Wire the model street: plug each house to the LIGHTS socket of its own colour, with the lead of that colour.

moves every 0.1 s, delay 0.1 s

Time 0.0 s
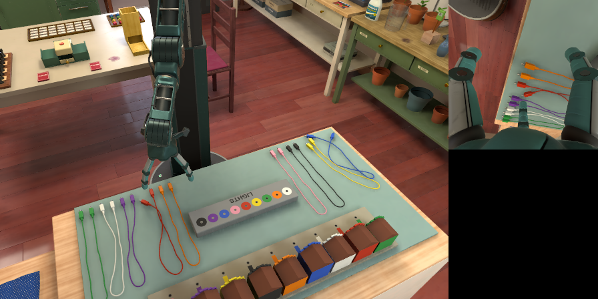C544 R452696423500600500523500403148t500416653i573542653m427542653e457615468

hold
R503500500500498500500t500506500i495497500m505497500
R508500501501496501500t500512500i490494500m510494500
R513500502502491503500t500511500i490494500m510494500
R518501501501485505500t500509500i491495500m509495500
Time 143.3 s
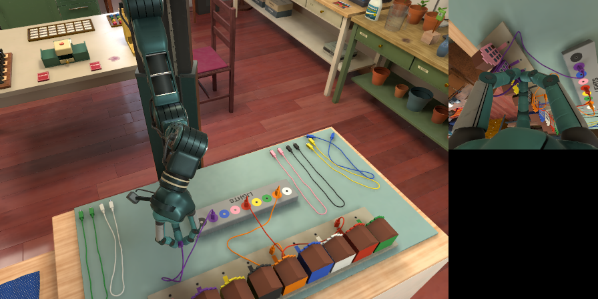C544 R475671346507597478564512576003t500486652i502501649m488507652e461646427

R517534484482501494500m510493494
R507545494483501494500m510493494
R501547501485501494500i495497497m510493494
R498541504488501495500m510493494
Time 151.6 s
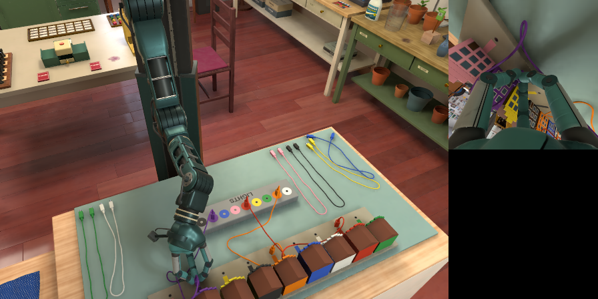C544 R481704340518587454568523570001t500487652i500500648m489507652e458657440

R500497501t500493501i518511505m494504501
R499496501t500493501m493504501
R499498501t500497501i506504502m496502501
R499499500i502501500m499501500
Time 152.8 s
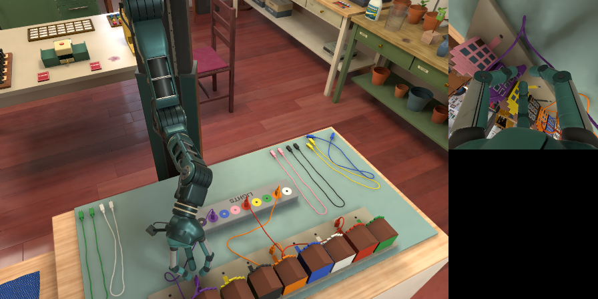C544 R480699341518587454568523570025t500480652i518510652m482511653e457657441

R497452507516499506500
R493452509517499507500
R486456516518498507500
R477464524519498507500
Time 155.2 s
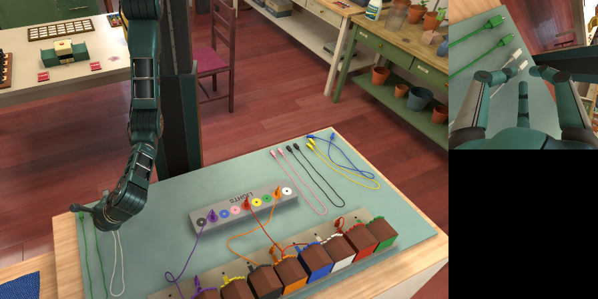C544 R414703392469568566564464568025t500480652i518510652m482511653e442653432

hold
hold
R498500505503499501500
R495501510506499502500
R493505513508499504500
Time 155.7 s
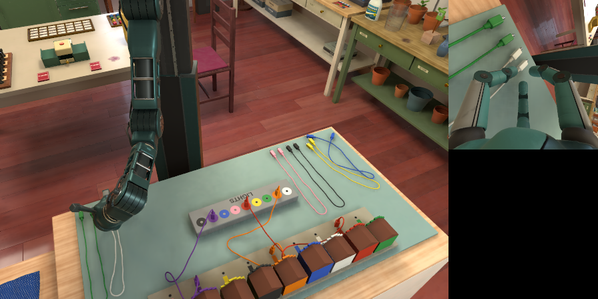C544 R413703393468568567564463568025t500480652i518510652m482511653e442653432

R494508512509499504500
R496509508507498503500
R498509504504499502500
R499507502502499501500
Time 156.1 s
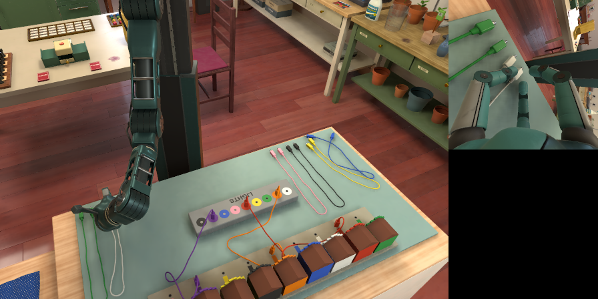C544 R411705398464558573564459564024t500480652i518510652m482511653e442653432

R499505501t500498501
R499502500500500500500
hold
Rm501500500
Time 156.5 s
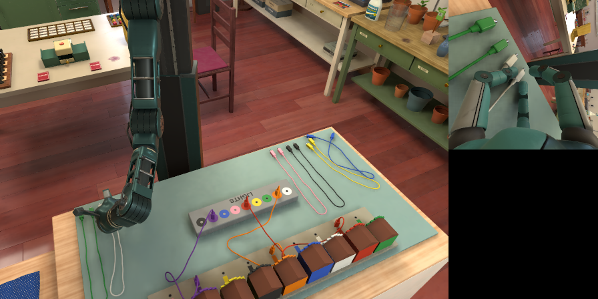C544 R411707398463556574564458564024t500481652i518510652m482510652e442652431

hold
Rt500502500i498499500m502499500
Rt500504500i496498500m504498500
hold
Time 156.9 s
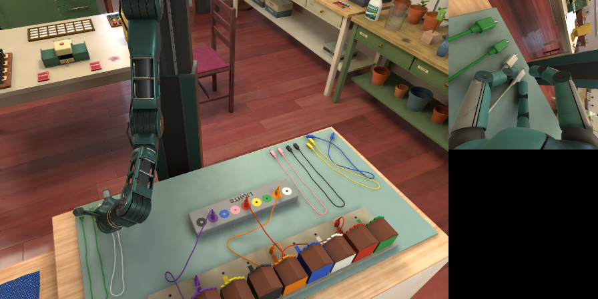C544 R411707398463556574565458564022t500482652i517510652m483510652e442652431

Rt500504500i496498500m504498500
R500501500t500504500i496498500m504498500
Rt500504500i496498500m504498500
Rt500499500i496498500m499500500
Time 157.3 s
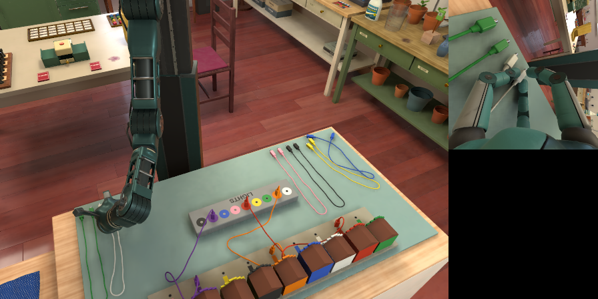C544 R411708398463556574565458564013t500486653i513507652m486508653e442652431

Ri496497500
Ri496497500
Ri495497500
Ri495497500
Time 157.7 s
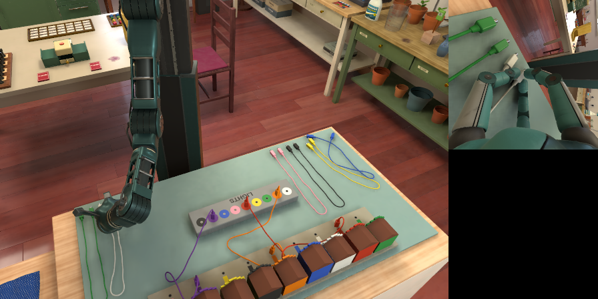C544 R411708398463556574565458564010t500485652i508505653m486508652e442652431

Rt500502499i498499498m503498499
Rt500505498i495497496m507496497
Rt500508496i492495493m511494494
R500499500t500507497i494497496m509495495
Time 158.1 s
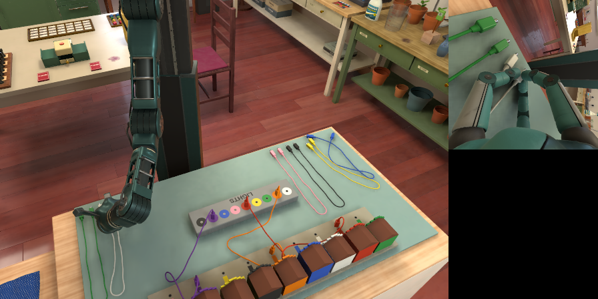C544 R411708398463556574565458564005t500486652i503502650m487507652e442652431

R501494499t500505498i498499499m506496497
R502488497499500499500
R505478494497499497500
R510470490494498496500
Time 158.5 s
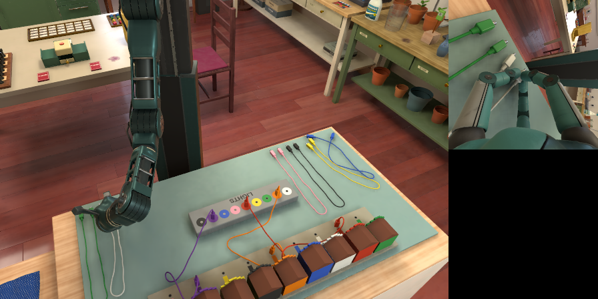C544 R411704397463557573564458564004t500486652i503502650m488507652e442653431

R522466485492498494500
R533467480491498493500
R539470477490498492500
R541473476490498492500t500506497i497498498m507495496
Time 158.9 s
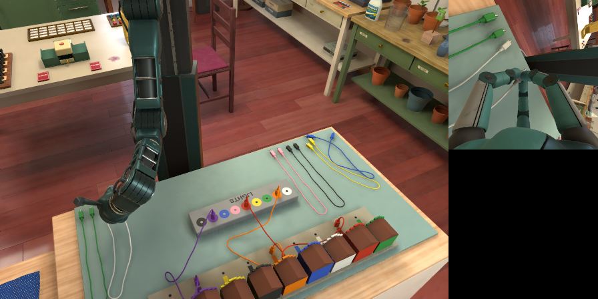C544 R422691390467569564558461572004t500486652i503502650m488507652e444653432

R541474476490498492500i498498498m507495496
R542474476490497491500t500505498i498499499m506496497
R543476477490497491500m506496497
R543478478489498492500m506496497
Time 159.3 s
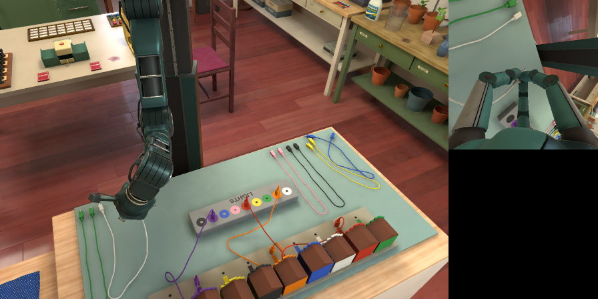C544 R440680380474582552550466579004t500486652i503502650m488507652e451648427

R545480479489498492500
R546482481490498491500
R548486483490497491500
R550490486489497492500
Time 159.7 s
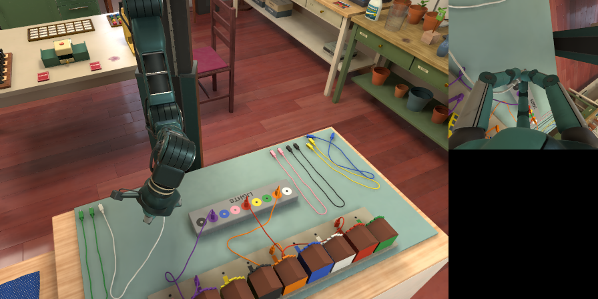C544 R459672371483591538544472586004t500486652i503502650m488507652e458643423

R552493491489498492500
R553496496489498491500
R553498502489497491500i499499499m506495496
R552499508490497492500i499499499m506495496
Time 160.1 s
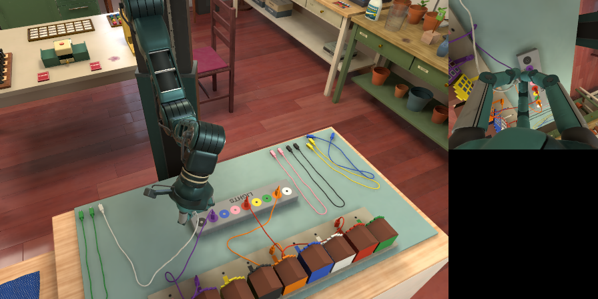C544 R479670368492597524538481590004t500486652i503502650m488507652e467641424

R552499514490498492500i499499499m506495496
R551499518490498492500i499498499m505495497
R550499521490498492500m505495497
R549499523490497492500m505495497
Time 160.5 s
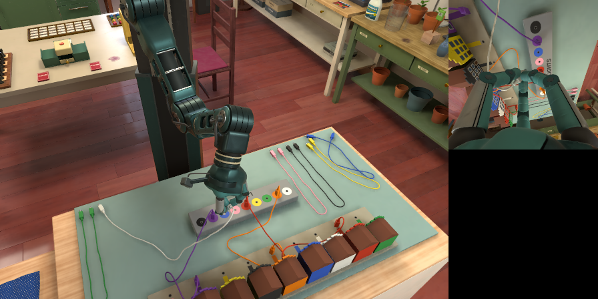C544 R504670374504600508532491594004t500486652i503502650m488507652e474644432

R548500525490497492500m505495497
R547500526490498492500i499498499m505495497
R547500527490498492500t500506497i499498499m505495497
R546500528490497492500i499498499m505495497
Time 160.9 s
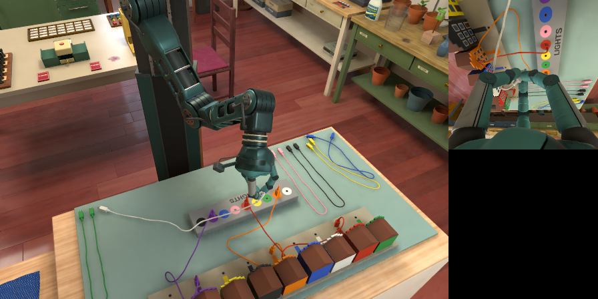C544 R524669384515599493529502596004t500486652i503502650m488507652e480648442

R544501531490497492500i499498499m505495497
R541502535491497492500i499498499m505495497
R533504542491498492500i499498499m505495497
R523508545491498492500i499498499m505495497
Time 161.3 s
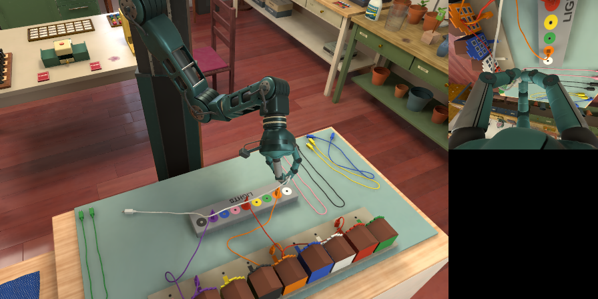C544 R543670398527594480526513596004t500487652i503502650m487507652e484652454

R513522539490497492500i499498500m505495497
R505536529491497493500i499498500m505495497
R500543517492498493500i499498499m506494496
R498542507493498494500i499498499m506494497
